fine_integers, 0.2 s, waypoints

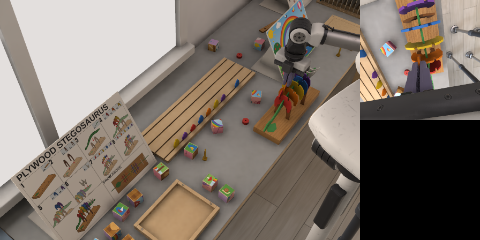R 556 -145 182, 0 0 -100, -96 -26 0, 3. Base. Camera -103 800 1232, 53 -38 -75, -59 -81 -1
55641,-14543,18237,24960,-19040,23,275,0,0,0

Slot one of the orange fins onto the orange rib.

55642,-14548,18234,24957,-19036,23,1775,5,3,0
